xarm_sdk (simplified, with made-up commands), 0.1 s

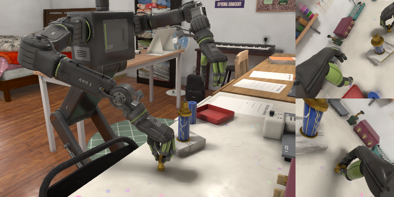R 574 -335 796, 5 0 -100, 93 37 4, 5, tips 15 33 124, 24 53 125, 6 53 125, -10 42 56, -22 42 51. L 578 -11 962, -1 0 -100, -87 50 0, 58, tips 15 -10 124, 24 -83 126, 6 -83 125, -10 -40 66, -22 -39 60. Base. Camera 944 -902 1211, -56 76 -32, 81 59 -2
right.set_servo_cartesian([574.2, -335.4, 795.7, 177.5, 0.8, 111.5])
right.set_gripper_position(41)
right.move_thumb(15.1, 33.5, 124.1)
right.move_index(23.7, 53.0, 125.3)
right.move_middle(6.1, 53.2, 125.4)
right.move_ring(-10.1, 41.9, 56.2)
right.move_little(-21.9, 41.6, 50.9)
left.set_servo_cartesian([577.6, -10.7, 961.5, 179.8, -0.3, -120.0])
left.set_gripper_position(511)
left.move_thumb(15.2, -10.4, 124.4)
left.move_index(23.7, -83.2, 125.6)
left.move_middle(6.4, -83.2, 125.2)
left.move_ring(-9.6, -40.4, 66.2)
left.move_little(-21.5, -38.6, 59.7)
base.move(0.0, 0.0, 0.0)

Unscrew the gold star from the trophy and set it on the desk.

right.set_servo_cartesian([573.8, -336.1, 794.2, 177.7, 0.9, 111.6])
right.set_gripper_position(0)
right.move_thumb(15.0, 34.5, 124.1)
right.move_index(23.7, 52.0, 125.3)
right.move_middle(6.1, 52.2, 125.4)
right.move_ring(-10.6, 41.5, 56.9)
right.move_little(-21.2, 40.8, 51.5)
left.set_servo_cartesian([578.0, -10.5, 960.5, 179.8, -0.3, -120.0])
left.set_gripper_position(512)
left.move_thumb(15.3, -10.4, 124.4)
left.move_index(23.7, -83.3, 125.6)
left.move_ring(-9.7, -40.7, 66.3)
left.move_little(-21.4, -38.6, 59.7)
base.move(-0.1, 0.1, 0.0)
